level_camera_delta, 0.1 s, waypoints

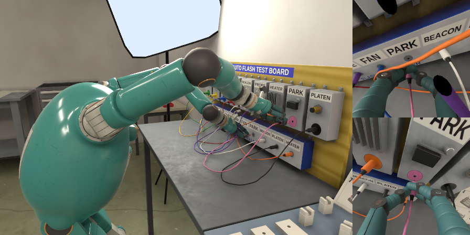R 392 253 904, 83 52 20, 43 -36 -83, 0, tips 0 -9 144, 12 -1 143, -12 15 147. L 323 383 1122, 77 55 34, 15 35 -92, 0, tips 0 6 144, 12 2 142, -12 -16 148. Base. Camera 462, 0 25 97, 100 2 0

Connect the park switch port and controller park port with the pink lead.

R501501500500500500500t500510495i500497499m500483493 L502500500500500500500t500489495i500502500m500517494 B501500500
